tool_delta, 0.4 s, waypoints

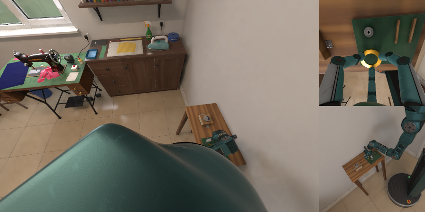R 380 787 176, 1 100 0, -44 1 -90, 40, tips 0 -28 151, 24 14 152, -25 15 152. Base. Camera 847, 0 85 52, 100 0 0

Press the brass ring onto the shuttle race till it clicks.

R443361466503504500485t500514494i481489491m518489491 B500500500
